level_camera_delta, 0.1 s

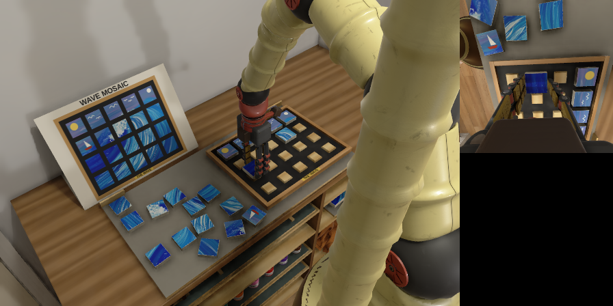R 31 863 815, 1 100 0, -62 0 78, 50. Base. Camera 940, -3 70 71, 100 5 0

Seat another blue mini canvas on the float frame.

R500511501500500500495 B500500500
